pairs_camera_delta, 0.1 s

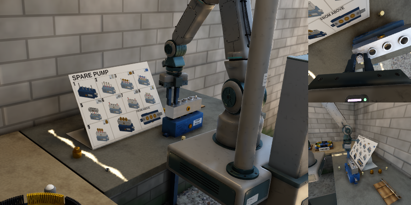R 75 -3 1347, -4 94 33, 88 -12 45, 21. Base. Camera 587, 4 -94 -33

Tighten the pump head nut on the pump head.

position x=+0 y=+0 z=+0 rotation rx=+0.0 ry=-0.1 rz=+0.0 | base forward=+0 left=+0 turn_left=+0.0
